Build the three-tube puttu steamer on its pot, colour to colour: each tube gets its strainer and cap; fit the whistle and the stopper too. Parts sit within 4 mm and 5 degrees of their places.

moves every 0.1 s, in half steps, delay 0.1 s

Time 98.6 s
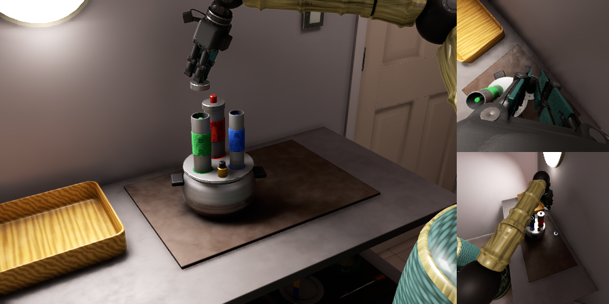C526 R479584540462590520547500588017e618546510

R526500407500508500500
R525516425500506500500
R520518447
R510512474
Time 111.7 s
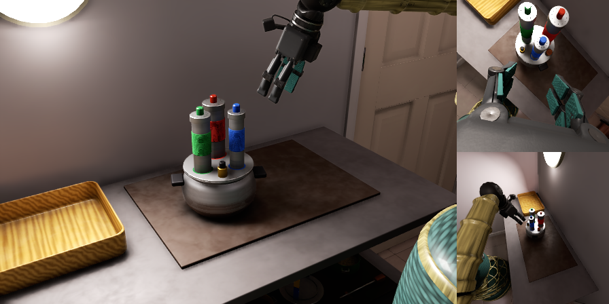C526 R527582498468593518551501586069e663544509

hold
hold
hold
hold
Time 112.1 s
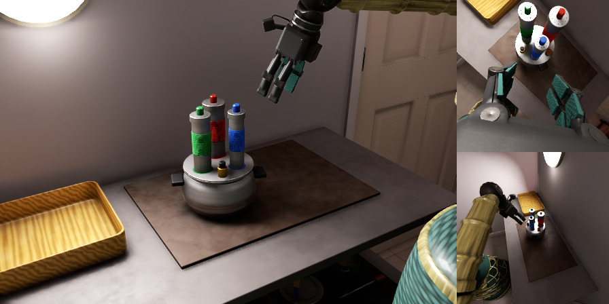C526 R527582498468593518551501586069e663544509

done
